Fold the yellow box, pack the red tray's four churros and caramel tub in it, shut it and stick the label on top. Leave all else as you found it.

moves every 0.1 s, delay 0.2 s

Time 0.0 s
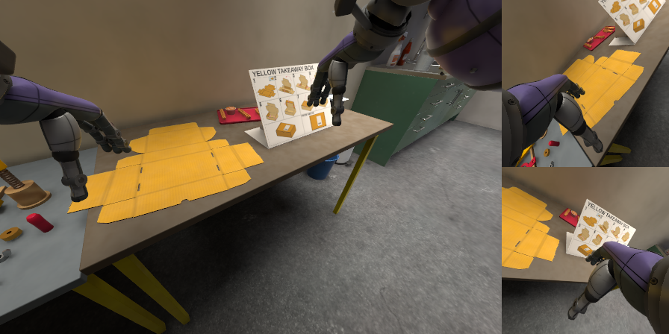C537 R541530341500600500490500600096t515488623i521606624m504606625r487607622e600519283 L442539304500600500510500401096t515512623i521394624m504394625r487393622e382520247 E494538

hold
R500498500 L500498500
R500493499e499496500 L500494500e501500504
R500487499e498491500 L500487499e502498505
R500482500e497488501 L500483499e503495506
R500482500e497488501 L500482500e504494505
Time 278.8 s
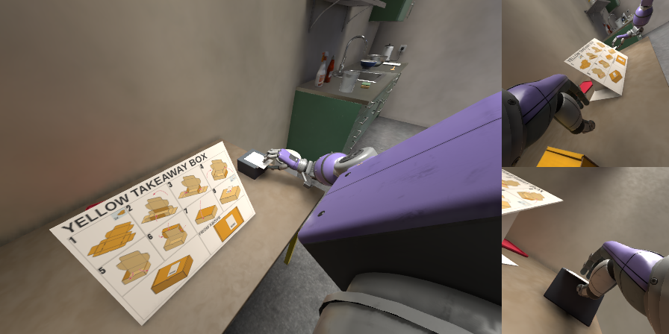C539 R521617398424555535450416523019t515529624i521564625m504562625r488563622e567565324 L405598228505593537488537408035t515478625i521428625m504428625r488428621e444581136 E452540

Rt500503500i500495500m500496500r500494500
Rt500503500i500495500m500495500r500494500
Rt500504500i500495500m500495500r500495500
Rt500504500i500495500m500495500
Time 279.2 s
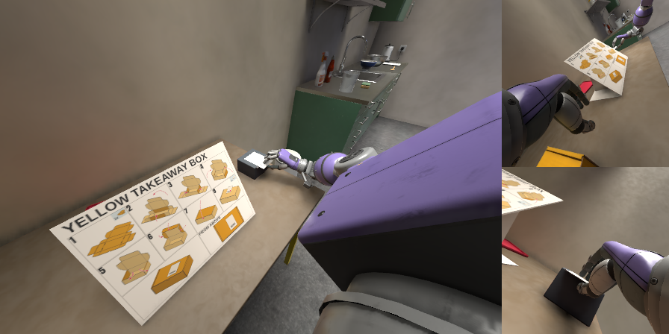C539 R521617398424555535450416523010t515532624i521558625m504557625r488555622e567565324 L405598228505593537488537408035t515478625i521428625m504428625r488428621e444581136 E452540

Rt500504500i500495500m499500500
Rt500504500i499499499
Rt500506498i499495498m500497498r500495499
Rt502518493i498488495m501493497
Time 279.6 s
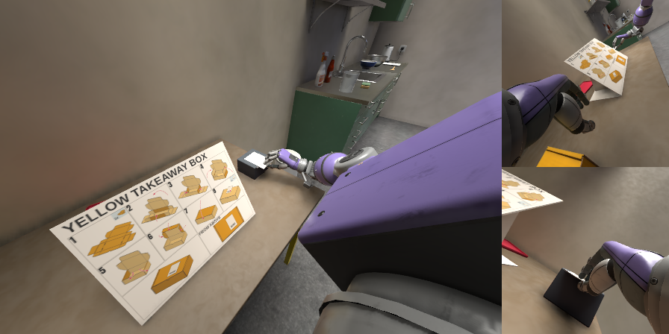C539 R521617398424554535451416523003t515536624i522554626m504555626r488552622e567565324 L405598228505593537488537408035t515478625i521428625m504428625r488428622e444581136 E452540

Rt504529486i498480491m501489495r501494497
R500502500t504530485i499479490m501489495r502492496
Rm501488494
Rr501494497
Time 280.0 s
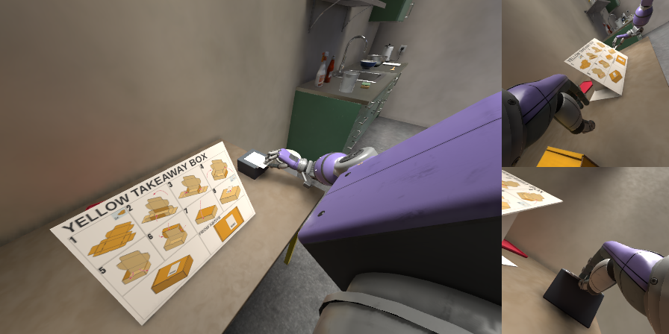C539 R521616399424554536451416522000t515540623i521553626m504553625r487550622e567565324 L405598228505593537488537408035t515478625i521428625m504428625r488428621e444581136 E452540

Ri499479489
hold
hold
hold
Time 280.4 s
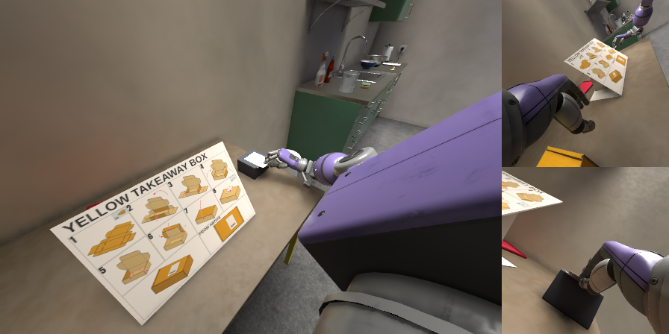C539 R521616399423553536451415522000t516541623i521552625m505553625r488550622e567565324 L405598228505593537488537408035t515478625i521428625m504428625r488428621e444581136 E452540

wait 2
R501501499
R503495498
R507488496
R511482495500500500500
R512478495501500502500t503525488
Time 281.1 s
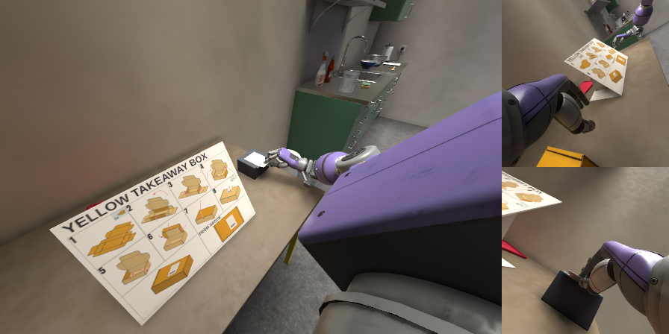C539 R521615398424554536451416523000t516542622i521552625m505552625r488549621e572561324 L405598228505593537488537408035t515478625i521428625m504428625r488428621e444581136 E452540

R512475495501500503500t503522489i498479489m500488493r500499500
R512474495501500503500
R513473494501500503500
R513475494501500503500
